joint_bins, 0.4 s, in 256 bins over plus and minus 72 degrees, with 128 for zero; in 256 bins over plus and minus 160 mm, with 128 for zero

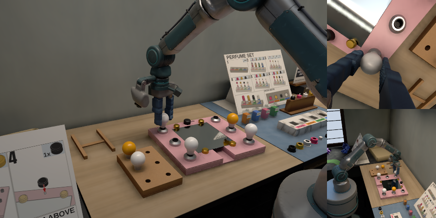R joints -19 44 86 0 50 -3, 621 199 80, -1 -1 -100, -38 93 0, 42. Torso joints 114. Base. Camera -196 572 514, 83 -40 -39, -42 -91 4

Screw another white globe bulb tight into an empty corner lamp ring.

130 132 120 128 133 217 90 128 128 128 128
